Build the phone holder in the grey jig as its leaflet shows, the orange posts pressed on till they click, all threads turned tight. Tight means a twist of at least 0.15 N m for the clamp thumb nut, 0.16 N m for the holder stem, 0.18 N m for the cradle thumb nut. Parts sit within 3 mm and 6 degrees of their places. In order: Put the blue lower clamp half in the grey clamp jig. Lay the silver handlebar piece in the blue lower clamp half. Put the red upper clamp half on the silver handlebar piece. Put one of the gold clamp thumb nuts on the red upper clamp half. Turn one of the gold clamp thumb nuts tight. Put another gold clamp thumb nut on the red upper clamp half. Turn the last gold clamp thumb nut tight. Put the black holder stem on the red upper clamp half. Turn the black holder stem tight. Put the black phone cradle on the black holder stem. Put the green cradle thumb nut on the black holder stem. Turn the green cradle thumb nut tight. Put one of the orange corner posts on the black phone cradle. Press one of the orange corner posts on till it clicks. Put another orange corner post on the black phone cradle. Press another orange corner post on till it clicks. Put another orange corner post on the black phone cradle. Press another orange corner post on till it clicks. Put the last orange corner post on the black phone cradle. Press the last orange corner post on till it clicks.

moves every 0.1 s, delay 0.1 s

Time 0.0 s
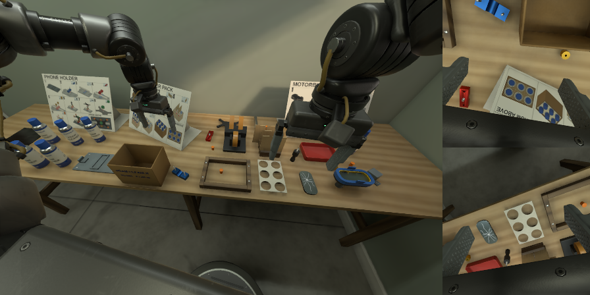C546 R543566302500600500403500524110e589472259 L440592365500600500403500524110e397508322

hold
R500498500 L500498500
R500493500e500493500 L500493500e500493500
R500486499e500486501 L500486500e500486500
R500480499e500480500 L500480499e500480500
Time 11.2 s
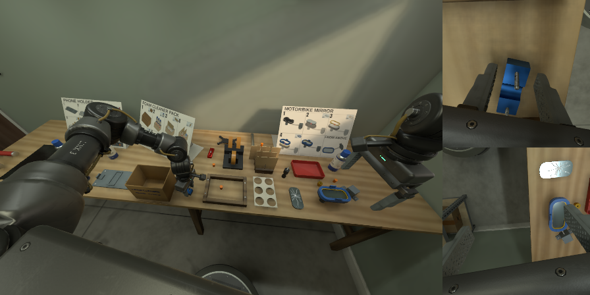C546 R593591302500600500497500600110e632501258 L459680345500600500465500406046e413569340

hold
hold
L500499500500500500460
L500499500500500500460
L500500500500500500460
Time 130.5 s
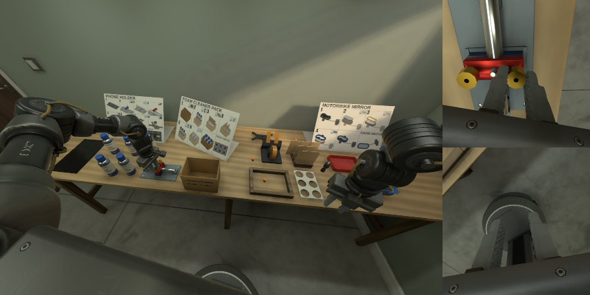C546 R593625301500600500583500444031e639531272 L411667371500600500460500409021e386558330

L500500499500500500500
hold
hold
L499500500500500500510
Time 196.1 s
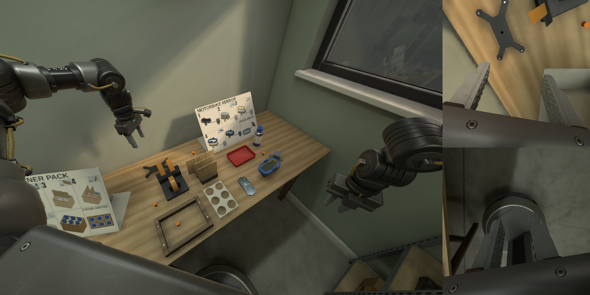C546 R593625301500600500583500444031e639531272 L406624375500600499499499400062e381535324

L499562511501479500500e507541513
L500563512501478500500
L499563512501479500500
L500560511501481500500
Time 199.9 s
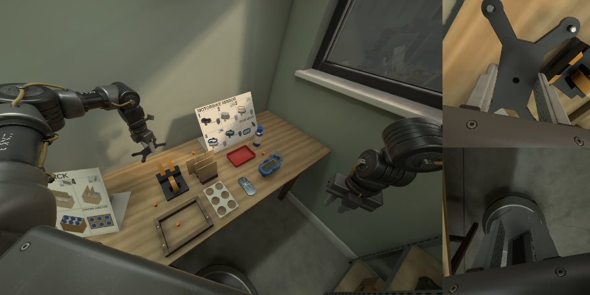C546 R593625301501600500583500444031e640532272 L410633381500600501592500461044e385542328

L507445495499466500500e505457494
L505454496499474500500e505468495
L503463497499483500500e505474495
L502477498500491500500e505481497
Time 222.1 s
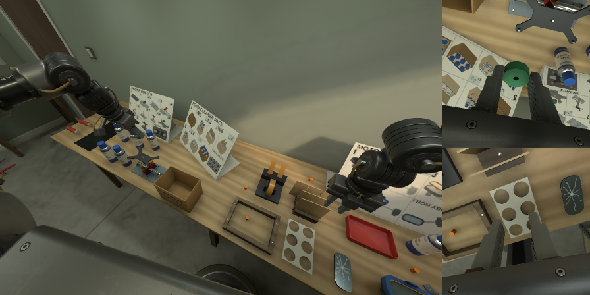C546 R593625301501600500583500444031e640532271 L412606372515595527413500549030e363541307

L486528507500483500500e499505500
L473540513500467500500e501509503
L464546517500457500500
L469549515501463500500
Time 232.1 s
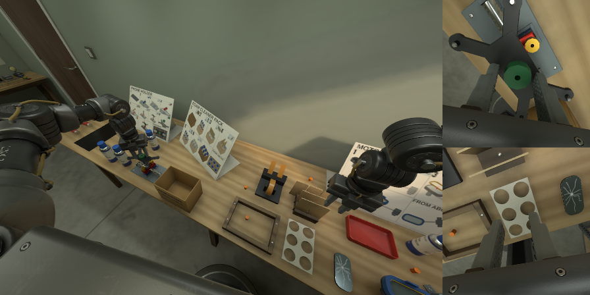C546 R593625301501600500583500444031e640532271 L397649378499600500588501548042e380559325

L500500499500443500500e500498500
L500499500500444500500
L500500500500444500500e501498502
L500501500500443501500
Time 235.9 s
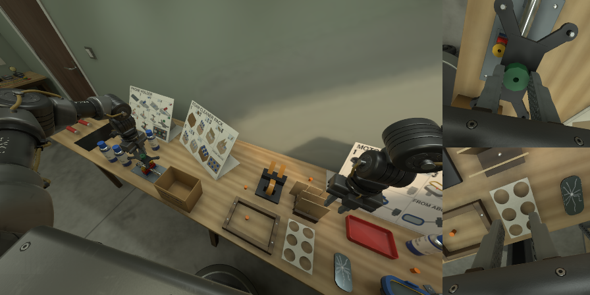C546 R593625301501600500583500444031e640532271 L397649379499600500554500584029e381551326

L500501499499555500500
L500501499499555500500e501500501
L500501498499556499500
L500501498499556499500e498501500
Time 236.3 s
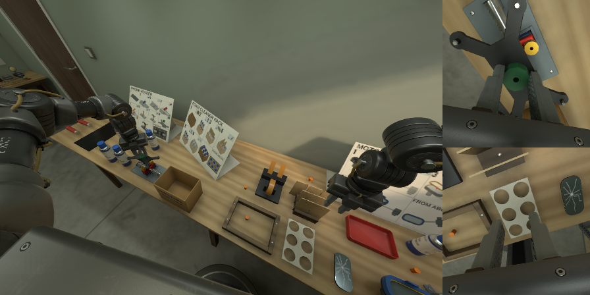C546 R593625301500600500583500444031e640532271 L397649379499600500599501517029e381551326

L500501498499556500500
L500501499499555500500e500501501
L500501499499555499500
L499501499499556499500e498503500
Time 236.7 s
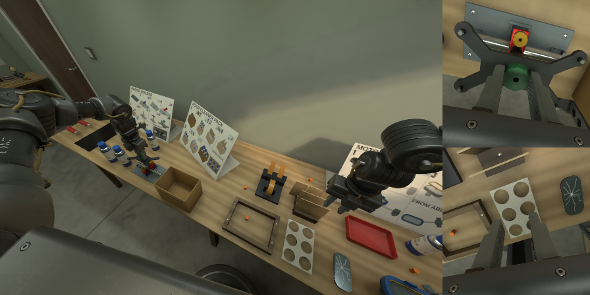C546 R593626301500600500583500444031e640532272 L397650379499600500578501438029e382551326

L500501498499556500500
L500501498499557500500e499502500
L499501498499556500500
L499501499499551499500
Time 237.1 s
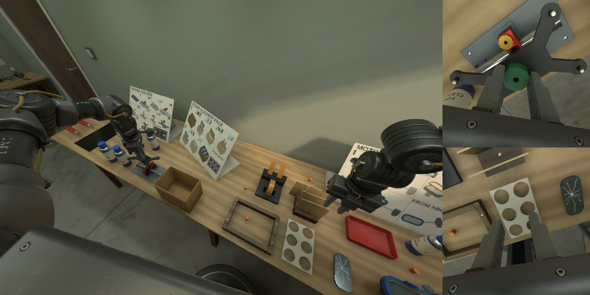C546 R593625301500600500583500444031e640532271 L397649378499600500506500400029e381551326

L499501499499533499500
L500501499499512500500
hold
hold
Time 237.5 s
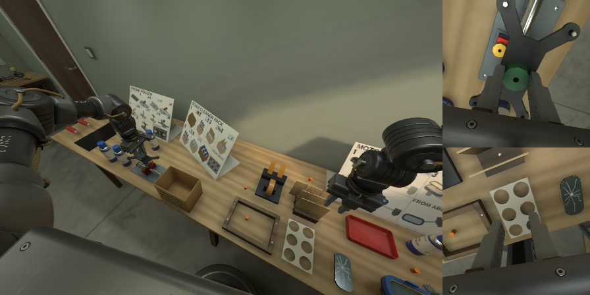C546 R593625301500600500583500444031e640532271 L397649379499600500467500406029e382550327

L499501499499499500513
hold
hold
L500500500500500500500
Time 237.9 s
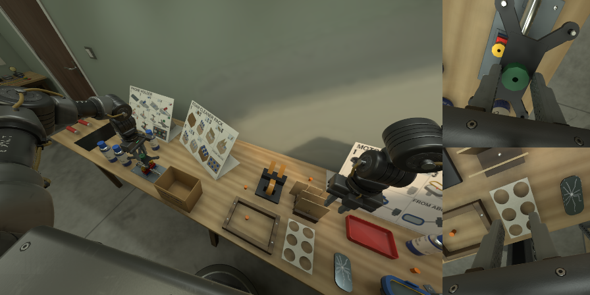C546 R593625301500600500583500444031e640532271 L397649378499600500467499406042e382550327

L500499500500496500500
L500499500500476500500
L501500499500455500500
L500500500500446500500
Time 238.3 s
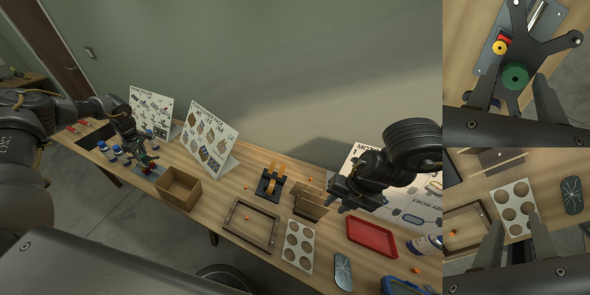C546 R593625301500600500583500444031e639532271 L397649378500600500501500400042e381552326

L499500500500444500500
L500500500500443500500
L500500500501443501500
L500500500501444501500
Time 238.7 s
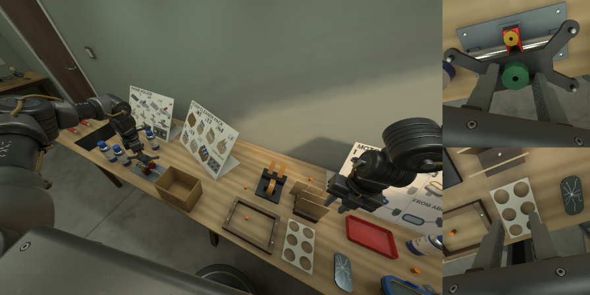C546 R593625301501600500583500444031e640532271 L397649378500600500575500434042e380555325

L500500499500444500500e499503500
L500500500500445500500
L501500500500445500500
L500500500500443501500
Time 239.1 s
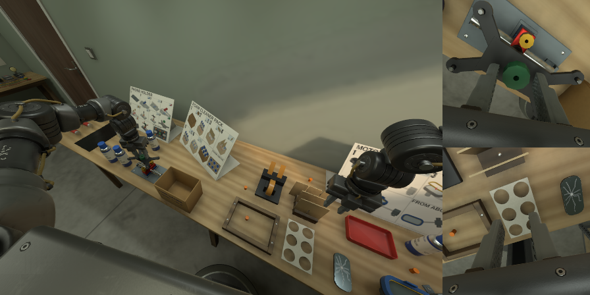C546 R593626301501600500583500444031e640532272 L397650378500600500599500513042e380559325

L500500500500444501500e501501501
L500500500500444500500
L500499500501444500500e498500499
L500500499500444501500
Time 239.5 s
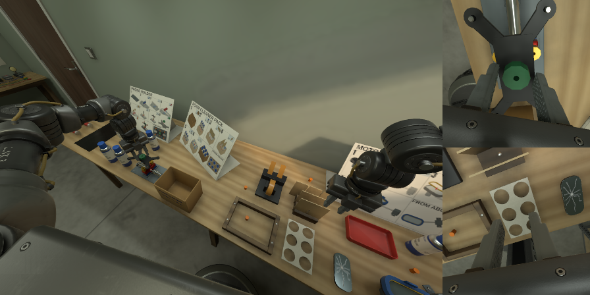C546 R593626301500600500583500444031e640532272 L397650378500600500556500583042e380559325

L500500500500444500500e500500500
L500500500500444500500e500499499
L500500500500443500500e500498499
L500499500500444500500e501497502
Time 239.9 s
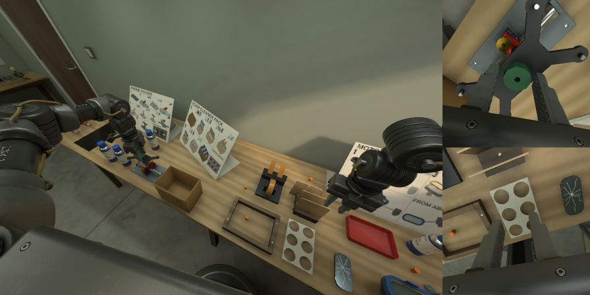C546 R593625301500600500583500444031e640531271 L397649378500600500475500597042e380558325

L500499500500444501500
L500500499500443501500e500501499
L500501499500444500500
L500499500500444500500e500499499
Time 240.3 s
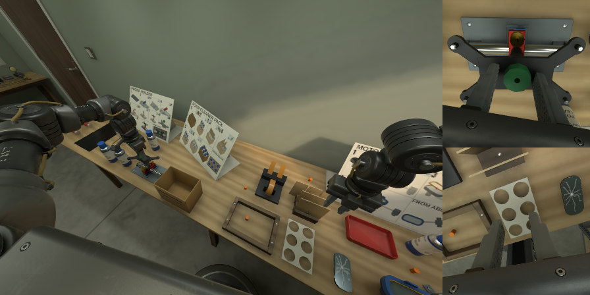C546 R593625301500600500583500444031e640532271 L397650378500600500411500546042e379559325

L500500500500444500500
L501500500501444500500e499498500
L500500499500447500500
L500499500500467500500e500499501
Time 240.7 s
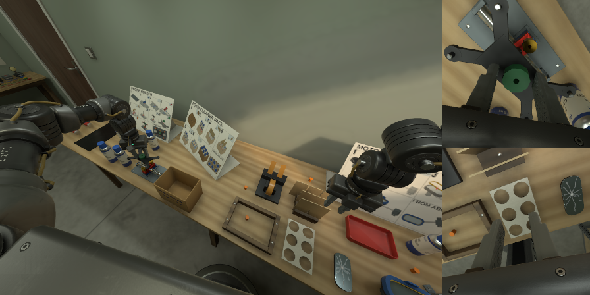C546 R593625301501600500583500444031e640532271 L397650378500600500406500467042e379559325

hold
hold
hold
L500500500500500500460
L500500500500500500460
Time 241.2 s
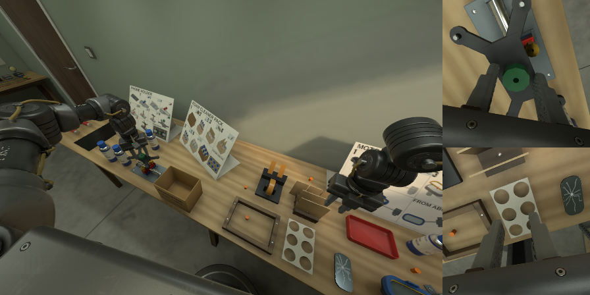C546 R593625301500600500583500444031e640531271 L397649378500600500410500457042e380558325

L500500500500500500460
hold
L500500500500504500500
L500500500500524500500
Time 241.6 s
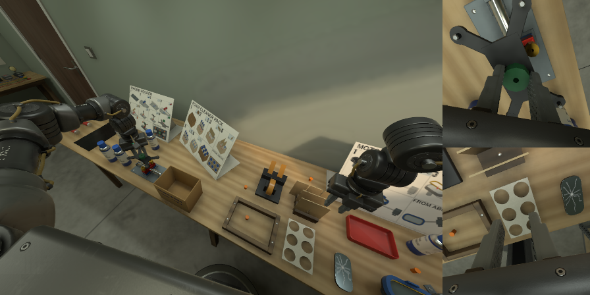C546 R593625301500600500583500444031e640531271 L397649378500600500410500457029e380558325

L500500500500545500500
L500500500500554500500e502491501
L500500500500555500500
L501500500500556500500
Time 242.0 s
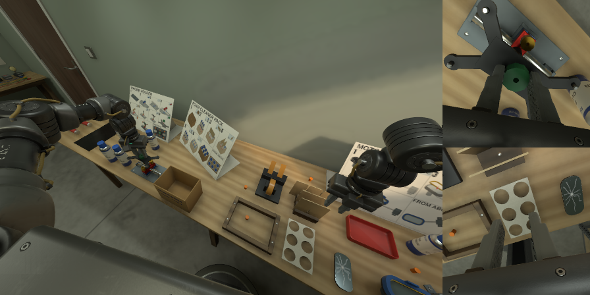C546 R593625301501600500583500444031e640532272 L397650378500600500402500521029e380556325

L501500500499556500500
L501500500499557499500
L501500499499557499500e503490502
L501500499499557499500
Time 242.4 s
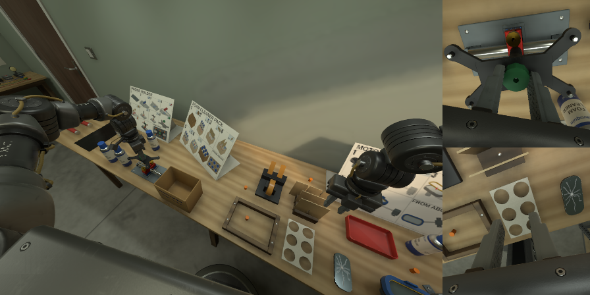C546 R593626301501600500583500444031e640532271 L397650378499600500451500587029e381553326

L501500499499556500500e501497502
L501500499499556499500
L500500499499556499500e500500500
L501500499499556500500
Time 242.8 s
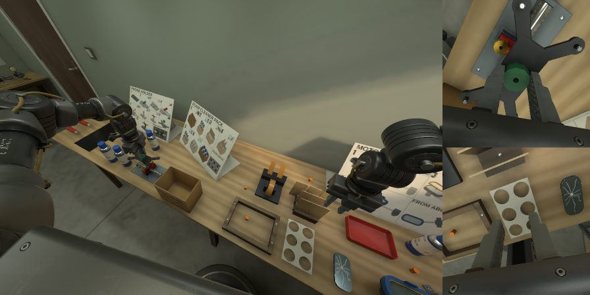C546 R593626301501600500583500444031e640532272 L397650378500600500533500594029e381552326

L501500498499556500500e500502500
L500500498499557500500
L500500499499557499500e500501500
L500500499499556499500e499502500
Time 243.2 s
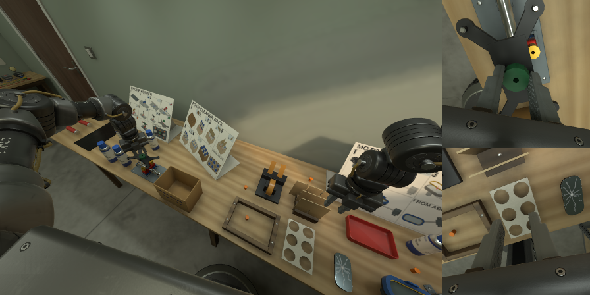C546 R593625301500600500583500444031e640532271 L397649378499600501593501538029e381551326

L500500498499556500500
L500500498499557500500e500502500
L500500498499556500500
L500500498499556499500e502500500
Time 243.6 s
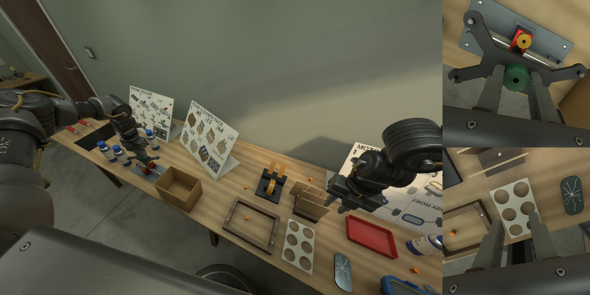C546 R593625301500600500583500444031e640532271 L397650378499600501590501456029e381552326

L499500498499556499500
L499500498499556500500e501502500
L500500499499556500500
L500500499499557500500
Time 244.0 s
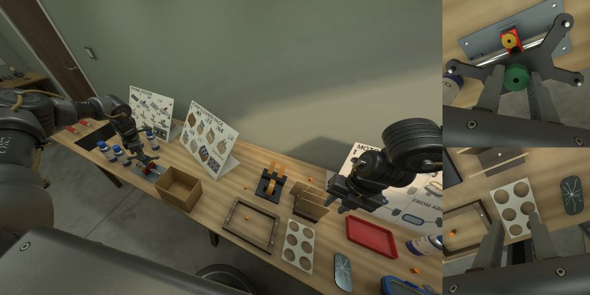C546 R593625301501600500583500444031e640532271 L397650378499600501527501404029e381551326

L500500499499553500500
L500500499499533500500
L499500499499512500500
hold
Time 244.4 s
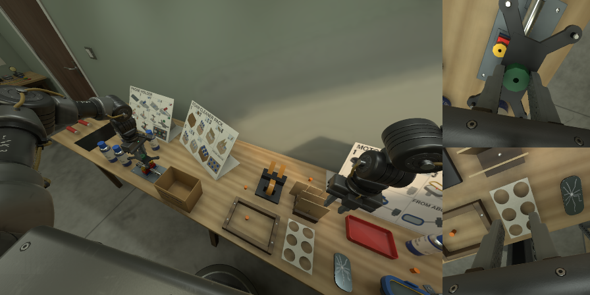C546 R593625301500600500583500444031e639532272 L397650378499600500467500406029e382550327

hold
L500500499499500500513
hold
hold
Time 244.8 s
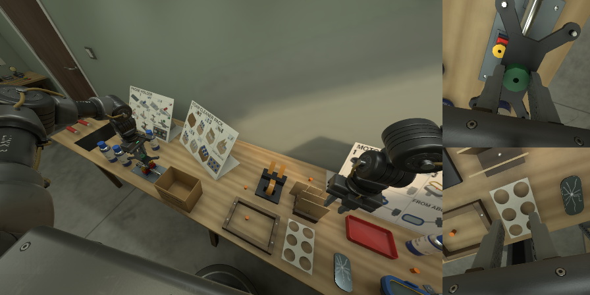C546 R593625301500600500583500444031e640532271 L397650378500600500466500406029e382550327

L500500499
L500500500500496500500
L500499500500478500500
L500499500500459500500
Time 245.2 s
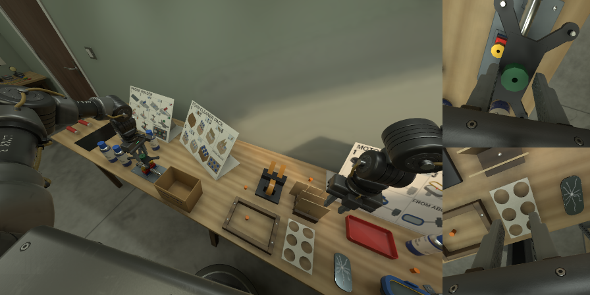C546 R593625301500600500583500444031e640532271 L397650378500600500472500404042e382550327

L500499500500450501500
L500500500500448501500
L500500500501447500500
L500500500501448500500
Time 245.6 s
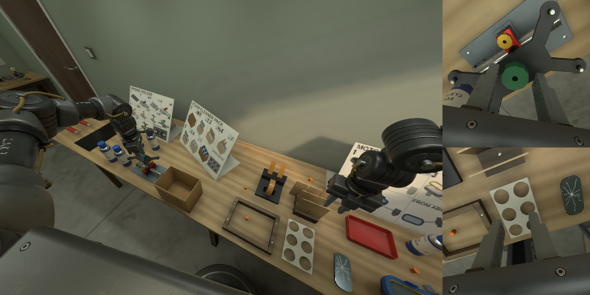C546 R593625301501600500583500444031e640532271 L397650378500600499545500411042e381554326

L500500499500448500500
L500500500500448500500
L500500500500447501500
L500500500500448501500
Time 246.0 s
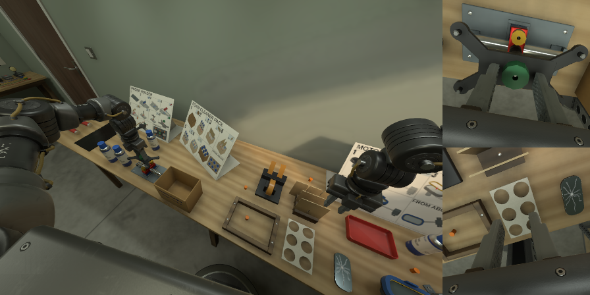C546 R593625301501600500583500444031e640532272 L397650378500600500595500469042e380557325

L500499500500448500500e499503498
L500500500500447500500
L501499500500448500500e500501500
L500500499500448501500
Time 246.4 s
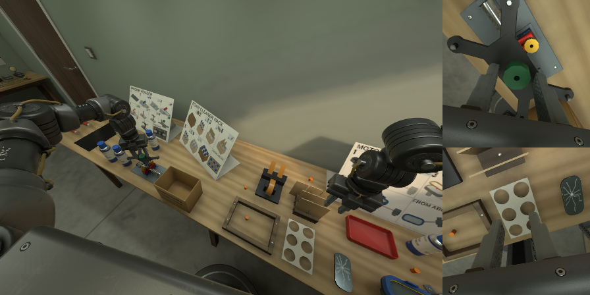C546 R593625301501600500583500444031e640532271 L397650378500600499589500545042e380559325

L500500500500448501500e500501499
L500500500501452500500e499497501
L500499500501469500500
L500499500500489500500
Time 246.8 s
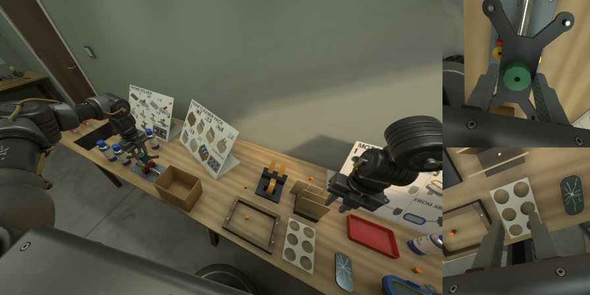C546 R593625301501600500583500444031e640532271 L397650378500600500535500594042e379559324

hold
hold
L500500500500500500460
L500500499500500500460
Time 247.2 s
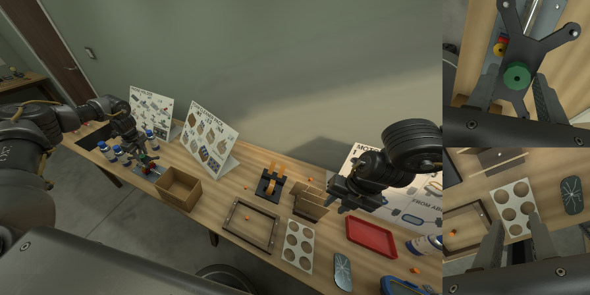C546 R593626301501600500583500444031e640532271 L397650378500600500534500594042e380559325

L500500499500500500460
hold
L500500500500500500471
hold
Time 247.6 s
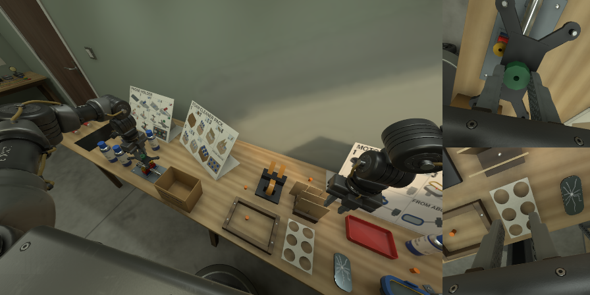C546 R593625301501600500583500444031e640532272 L397650378500600500533500594029e380559325

L500500499500504500500
L500500499500521500500
L500500499500540500500
L500500500500549500500
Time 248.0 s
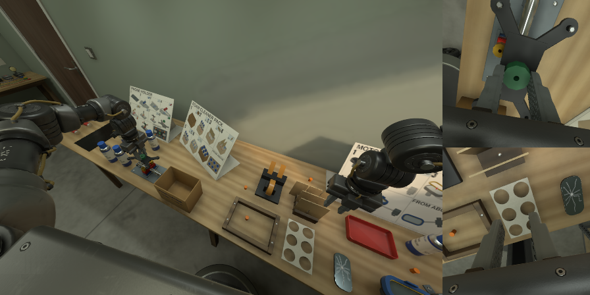C546 R593626301500600500583500444031e640532271 L397650378499600500553500585029e380558325

L500500500500550499500
L500500500500551499500e501490502
L500500499500551499500
L501500499500551500500
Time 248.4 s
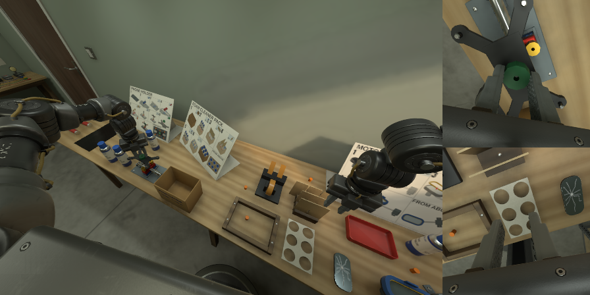C546 R593625301501600500583500444031e640532272 L397650378499600500597501525029e381554326

L501500499499549500500
L500500500499545499500
L500500499499540499500
L501500499499538499500
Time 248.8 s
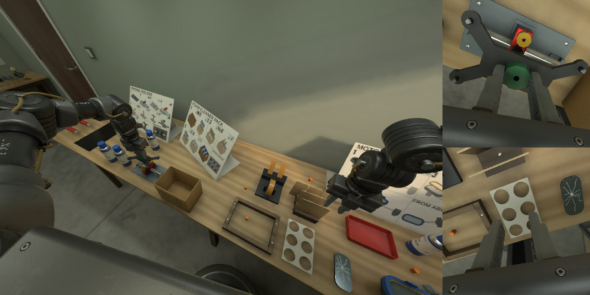C546 R593625301501600500583500444031e640532271 L397650378499600500590501457029e381552326

L501500499499535499500e501502500
L501500499499522499500
hold
hold
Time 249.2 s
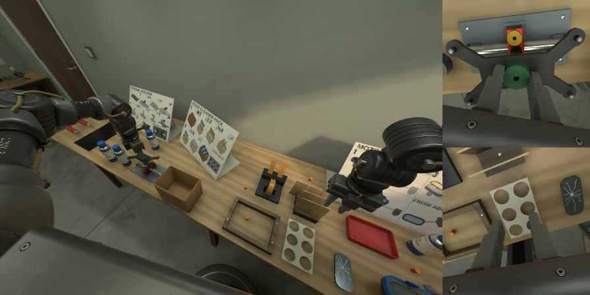C546 R593625301501600500583500444031e640531271 L397649378499600500567501426029e381551326

hold
L501500499499501499513
hold
hold
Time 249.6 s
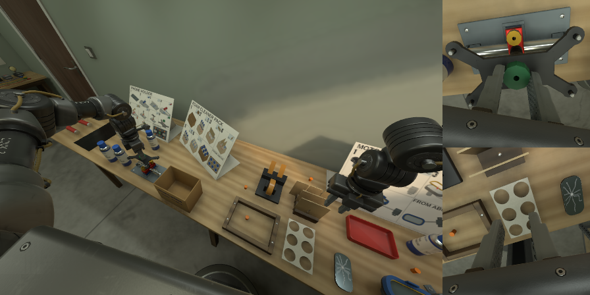C546 R593625301501600500583500444031e640531271 L397649378500600500566500425042e381552326

hold
L500499500
L500493500
L501487500
L506484497
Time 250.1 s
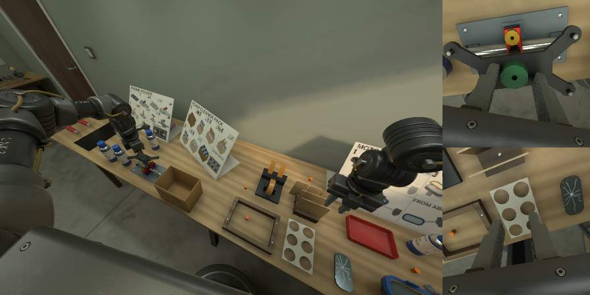C546 R593625301501600500583500444031e640531271 L397647378500600499566499425042e381550326

L513483493500501501493
L526485487
L537489481500501500500
L547493477500502500500
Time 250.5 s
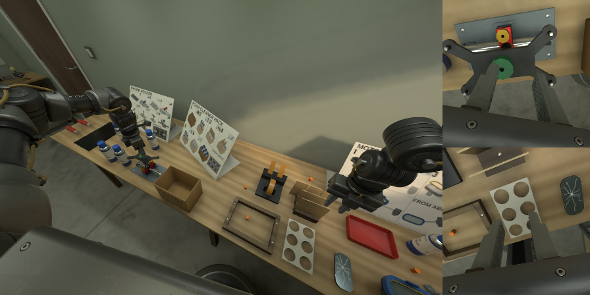C546 R593625301501600500583500444031e640531271 L405641374499600500565500424035e380547325

L553498474500502500500e511496508
L557500472500502499500e515497511
L557500472499502499500e520498514
L556500472499502500500e527500517
